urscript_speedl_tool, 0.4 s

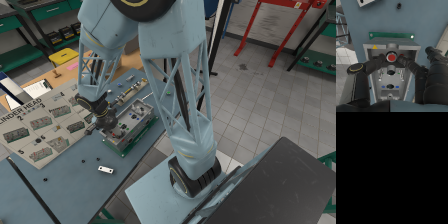R -287 664 371, -1 100 1, -81 -1 58, 31, tips 0 -29 175, 30 95 176, 0 25 177, -30 96 176. Base. Camera 779, 0 79 61, 100 0 0

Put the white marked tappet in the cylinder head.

speedl(in_tool([0.000, 0.000, -0.007, 0.00, 0.00, 0.00]), a=5)
rq_move(192)
set_thumb([0.000, 0.000, 0.000])
set_index([0.000, 0.049, -0.028])
set_middle([0.000, 0.005, 0.000])
set_ring([0.000, 0.046, -0.028])
set_base([0.000, 0.000, 0.000])
